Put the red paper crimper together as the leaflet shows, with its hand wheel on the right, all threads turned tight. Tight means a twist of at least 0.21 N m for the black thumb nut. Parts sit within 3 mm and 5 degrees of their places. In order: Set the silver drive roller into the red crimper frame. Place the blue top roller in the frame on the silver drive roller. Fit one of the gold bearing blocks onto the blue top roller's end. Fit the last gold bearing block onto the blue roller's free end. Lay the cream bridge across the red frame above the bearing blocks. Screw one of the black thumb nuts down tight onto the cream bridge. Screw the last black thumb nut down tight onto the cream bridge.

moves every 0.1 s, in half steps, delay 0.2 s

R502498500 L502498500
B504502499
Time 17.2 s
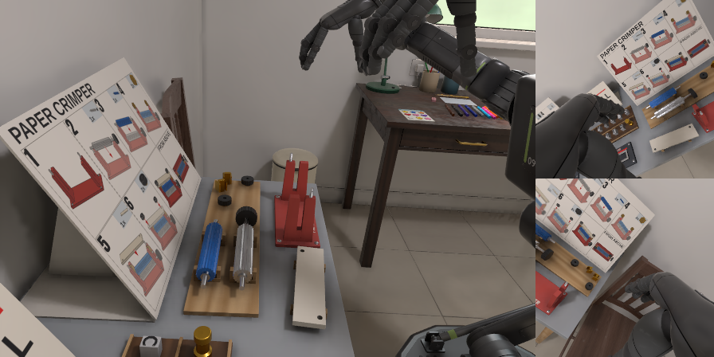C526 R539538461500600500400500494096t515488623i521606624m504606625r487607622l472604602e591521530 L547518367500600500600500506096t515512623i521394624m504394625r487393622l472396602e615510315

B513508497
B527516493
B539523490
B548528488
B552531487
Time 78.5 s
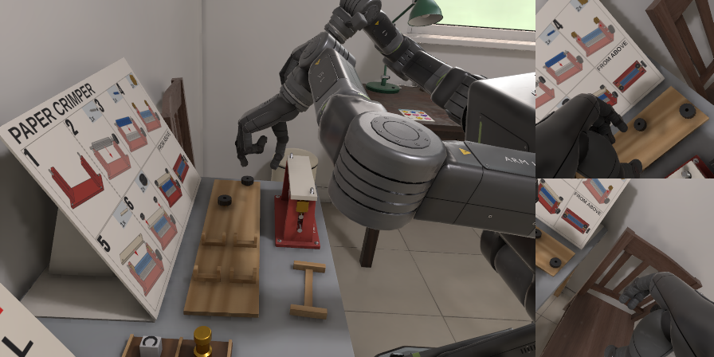C526 R528558488500600499400500500058t515510624i524583626m506583625r490540566l479539560e602543540 L503578426501600499599499489026t515481624i515425625m506456574r490460566l479461559e536541343

L480528594502508502500e510494592
L486532562e508504560
L494540530
L498526506
L500510498
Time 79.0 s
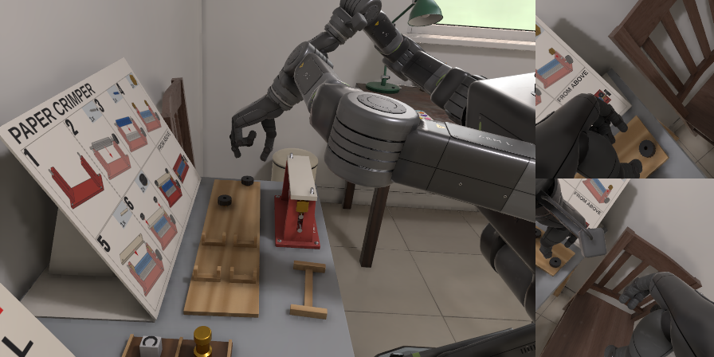C526 R528558488500600499400500500058t515510624i524583626m506583625r490540566l479539560e602543540 L498585448500600500599500483026t515481624i515425625m506456574r490460566l479461559e537541365

hold
L502498498500500500500
hold
hold
hold
L502496496
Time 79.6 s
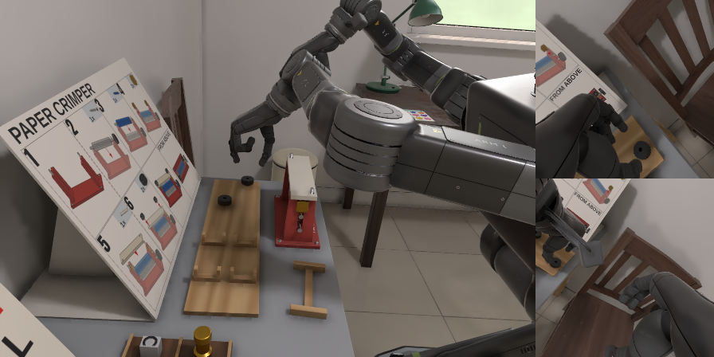C526 R528558488500600499400500500058t515510624i524583626m506583625r490540566l479539560e602544540 L498588449500600500599500483026t515481624i515425625m506456574r490460566l479461559e537543366

R502496494 L502496494
L502496494
L502498494
hold
L502498498
hold
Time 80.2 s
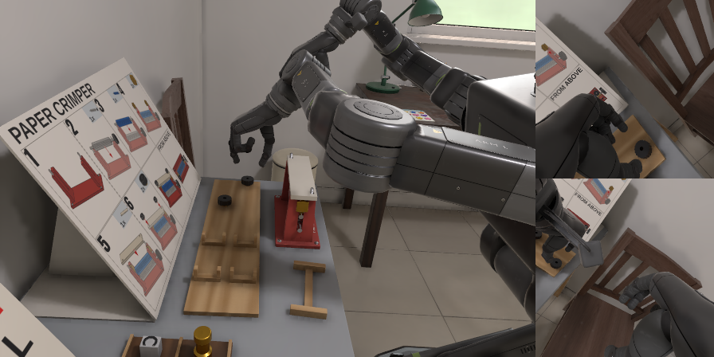C526 R528558488500600500400500500058t515510624i524583626m506583625r490540566l479539560e601543540 L498588448500600500599500483026t515481624i515425625m506456574r490460566l479461559e537543365

L502504498
L502520498
L502534498
L502540498
L500538498
L502534498
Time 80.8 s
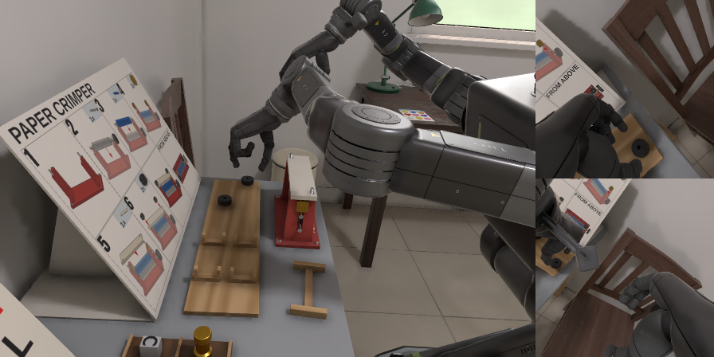C526 R528558488500600499400500500058t515510624i524583626m506583625r490540566l479539560e601543540 L498591448500600500599500483026t515481624i515425625m506456574r490460566l479461559e537545365

L502526498
hold
hold
hold
Lt500499500i500502500
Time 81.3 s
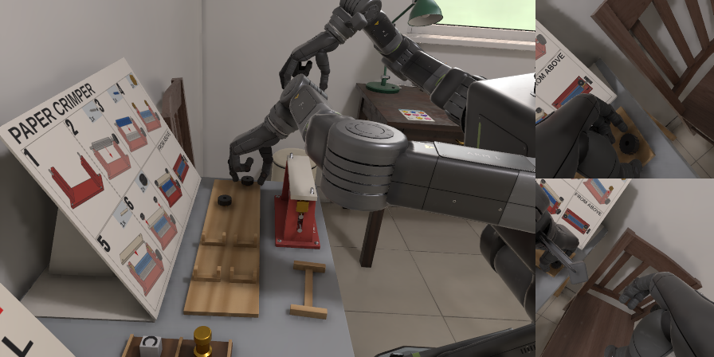C526 R528558488500600499400500500058t515510624i524583626m506583625r490540566l479539560e601543540 L498599448500600500599500483026t515481624i515425625m506456574r490460566l479461559e536550365

Lt500493500i500507500
Lt500489500i500512500
Lt500489500i500512500
Lt500492500i500506500
Lt500501500i500503499
Lt500495498i501508497m500500498r500500498l500499499
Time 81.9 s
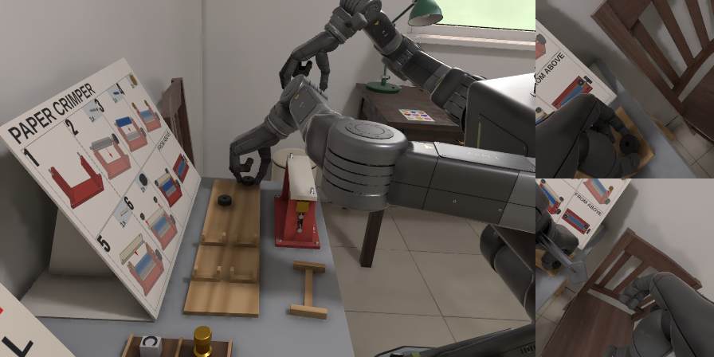C526 R528558488500600499400500500058t515510624i524583626m506583625r490540566l479539560e601543540 L498599448500600500599500483013t515473624i515434626m506456574r490460566l479461559e536550365

Lt501490497i502514496m500500497r500500497l501500497
Lt501486496i502513496m500500497
L504476498t502485496i502513496m500500497r500500497l501499497
L506446496m500500497r500500497l501500497e502468502
L516420490500498500500m500500497l500500498e504452496
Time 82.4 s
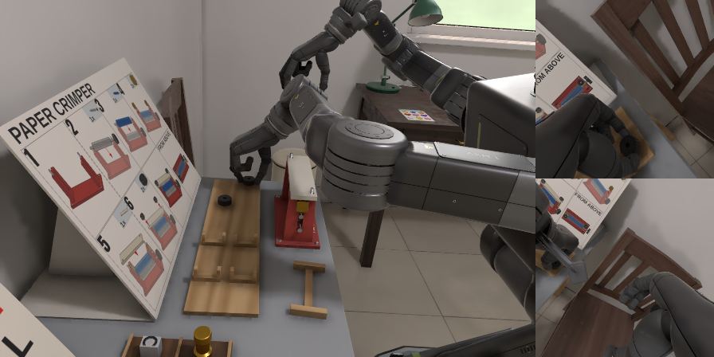C526 R528558488500600499400500500058t515510624i524583626m506583625r490540566l479539560e601543540 L498599448500600500599500483012t515473624i515436625m506456571r490460563l479461557e536550365

L526410482500496500500m500500497r500500497l500500498e504448490
L534422478500486500500e504456494
L536444478500474500500m500500497r500499497l500499498e508452502
L538458476500464500500e512446508
L544460472500462500500m500500497r500499498l500499498e512450510
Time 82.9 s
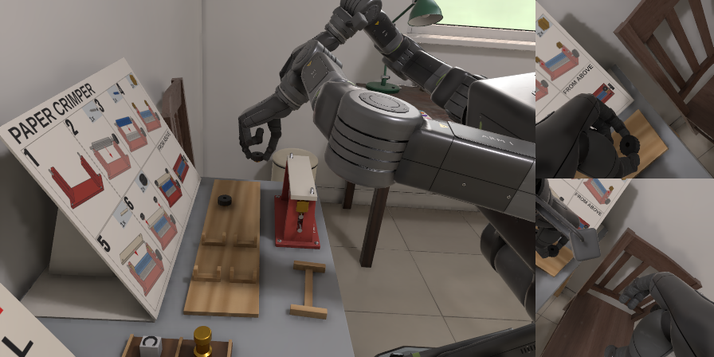C526 R528558488500600500400500500058t515510624i524583626m506583625r490540566l479539560e601543540 L503582445500600500599500489012t515473624i515436625m506456567r490460559l479460553e537540363

L550462468500462500500e514448506
L554462466500462500500e516448508
L550462466498464500500m500499498r500499499l500499499e520442506
L548468470498468498500e524444506
L536484476500476498500
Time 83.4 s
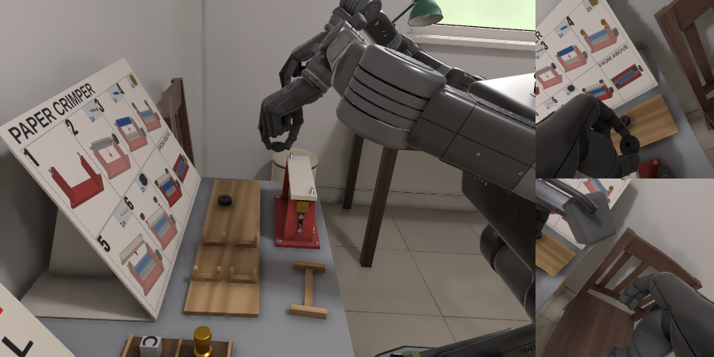C526 R528558488500600499400500500058t515510624i524583626m506583625r490540566l479539560e601543540 L513573438500600501598500521012t515473624i515436625m507456564r490459557l478459551e540527363

L524500486500486500500r499498499
L512508490500494500500
hold
L502498498
hold
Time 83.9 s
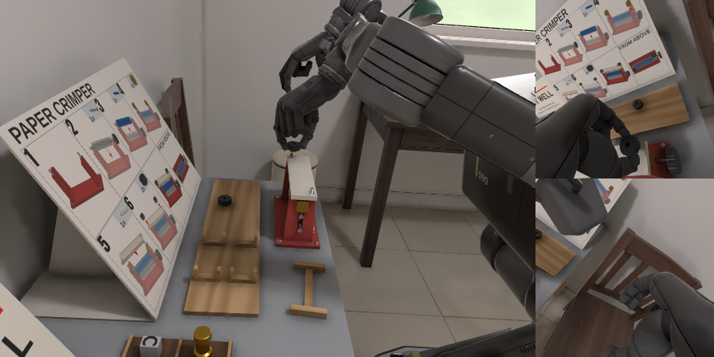C526 R528558488500600499400500500058t515510624i524583626m506583625r490540566l479539560e601543540 L520571434500600500594500535013t515473624i515436625m507455562r490457556l478458550e543520363

hold
L500498498
L498500498502500498500
L498504498504500498500
L500506498504500500500
L502510498
L502510498
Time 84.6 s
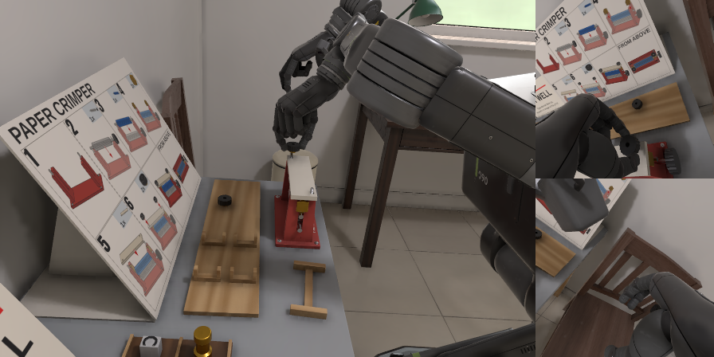C526 R528558488500600499400500500058t515510624i524583626m506583625r490540566l479539560e601543540 L519572434501600501594499535013t515473624i515436625m507455562r490457556l478458550e542521363

L502508498
hold
hold
L502498498500538500500
L502498498500578500500e490506434
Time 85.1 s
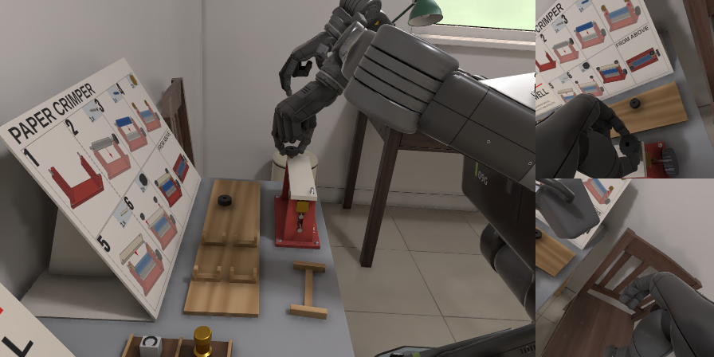C526 R528558488500600499400500500058t515510624i524583626m506583625r490540566l479539560e601543540 L519574434500600502594499535012t515472624i515436625m507455562r490457556l478458550e542522362

L502498498502602500500
L502498498502604500500
L502498498500606500500t499487496e490538416
L502498498500600500500
L502498498502568500500
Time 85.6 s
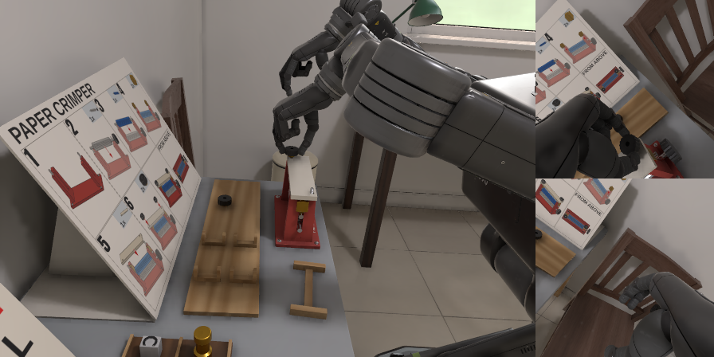C526 R528558487500600500400500500058t515510624i524583626m506583625r490540566l479539560e601543540 L519574434502600502598499478012t516472624i515435625m507455562r490457556l478458550e539525348

L502498498502530500500
hold
hold
Lt500490498i502511497
L508498498t500497499i501504499
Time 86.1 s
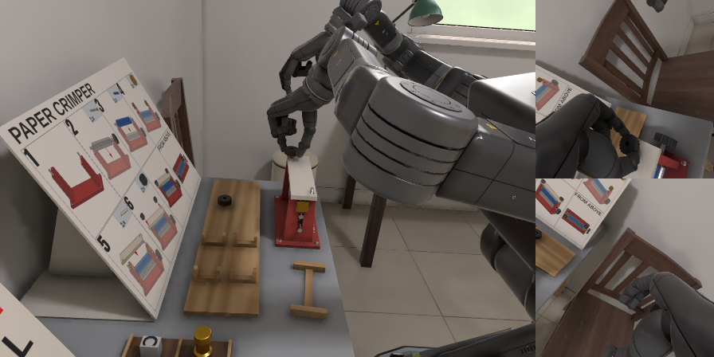C526 R528558488500600499400500500058t515510624i524583626m506583625r490540566l479539560e602543540 L519574434502600501577499436012t516472624i515435625m507455562r490457556l478458550e538531338

L532496504500494500500t500501500i500499500
L550494512500490500500i500499500
L520494526500488500500t500503500i500501499
L468496528500486500500t500504500i500503499
L434498494500486500500i500498500m500501503r500501502l500501501e498502508
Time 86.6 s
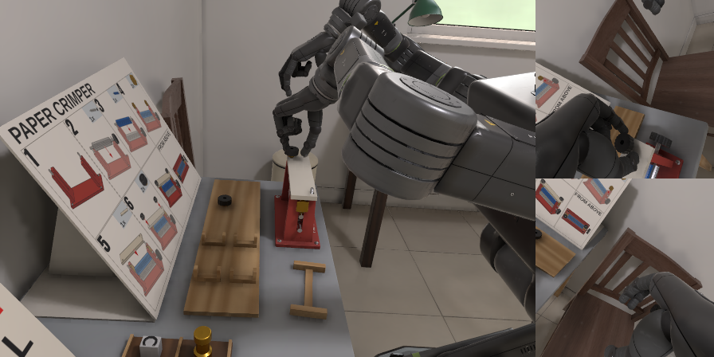C526 R527558488500600500400500500058t515510624i524583626m506583625r490540566l479539560e602543540 L523574435502600501579499438015t515472623i514428626m507455562r490457556l478458550e538530340

L442502452500486500500t500502501m500501506r501504503l501502505e502504466
L490498432500486500500t498500500r500502506e508492446
L538498446500484502500t492493500m500500505
L568498502500486500500t495494499m500500502
L558496552498486502500t499499500m500500502r500500503l500500502
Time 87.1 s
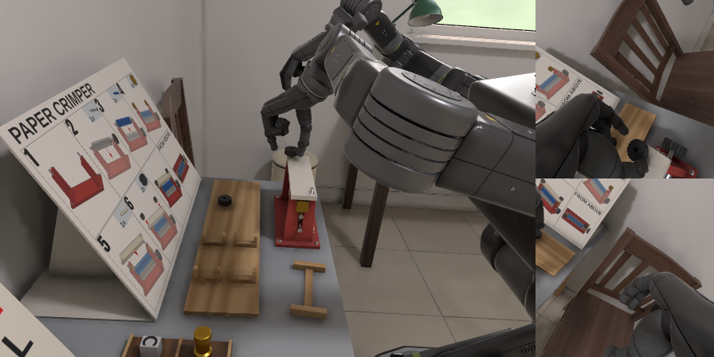C526 R528558488500600499400500500058t515510624i524583626m506583625r490540566l479539560e601543540 L515574432502600501585499448023t518481625i515430625m507456567r490460559l479460554e539529339

L508498566498488500500m500500502r500500502
L464498546500490500500i503511499m500500503r500500502
L436498484500488500500r500500502l500500502
L450498438502486500500i500501500m500500502e502502452
L502498430500486500500m500500502r500500502
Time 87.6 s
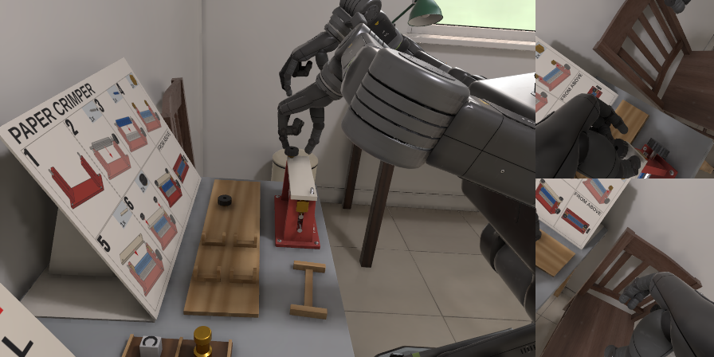C526 R528558488500600499400500500058t515510624i524583626m506583625r490540566l479539560e602543540 L521574439501600500591499458019t515477624i515429625m507456571r490459563l478460557e539527348

L546498456500486502500
L568498518500488500500t497495499
L550498562498486502500t499499500l501501501
L496498566498486500500
L456500536498488500500i502511499
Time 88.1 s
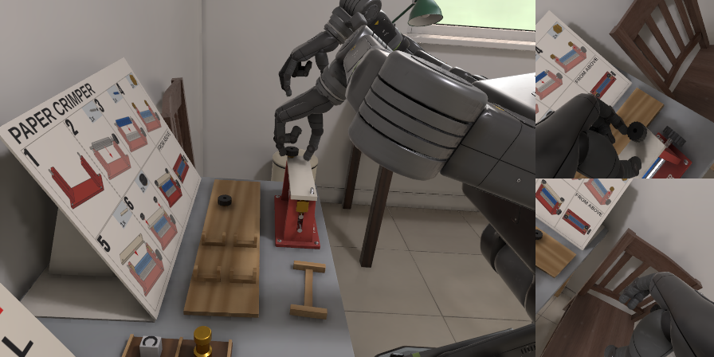C526 R528558487500600500400500500058t515510624i524583626m506583625r490540566l479539560e601543540 L522574430501600501595499469021t515477624i514427626m507456574r490460566l478460559e540525342

L440498472500486500500e498506484
L462500428502488500500i500501500e500500448
L514498432502486502500e504490450
L552500466500486502500t493492499i500499500e506484492
L564496532500488500500
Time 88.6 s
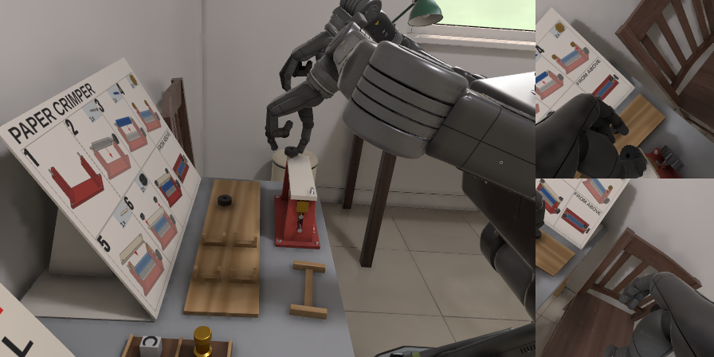C526 R528558488500600499400500500058t515510624i524583626m506583625r490540566l479539560e601543540 L516574435502600501598499479026t521484625i515430625m507456574r490460566l479461560e539525348

L538496570498488500500t500499500
L486498562500488500500
L450500522500488500500i502511499
L444498460500486500500i501505500
L474498424500486500500i500501500e498498446
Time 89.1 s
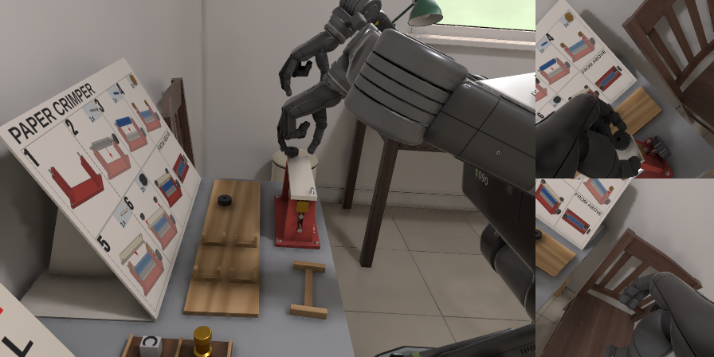C526 R528558488500600499400500500058t515510624i524583626m506583625r490540566l479539560e602543540 L522574439501600500600499490021t514477624i515426626m507456574r490460566l479461560e541523356

L526498438500486502500e504484462
L558498478500486502500t493492499
L558500540500488500500
L524496574498488500500t500499500
L474498558500488500500
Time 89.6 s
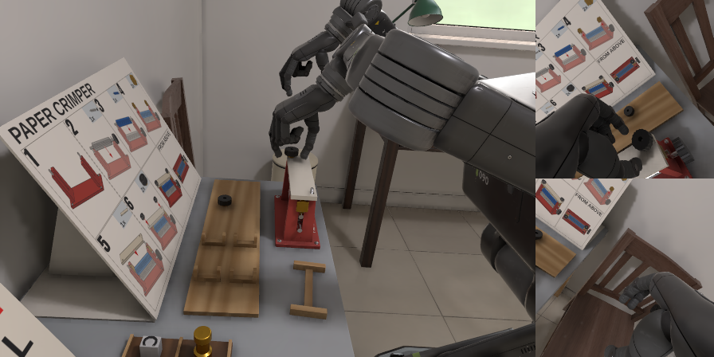C526 R528558487500600500400500500058t515510624i524583626m506583625r490540566l479539560e601543540 L520574429500600501600500502020t515478625i515430625m507456574r490460566l479461560e541522350

L446500514500488500500i502510499
L452498450500486500500e494502466
L488498420500486500500i500501500e496494440
L536496444500486502500e500490466
L560498488500486502500t493492499e506490512
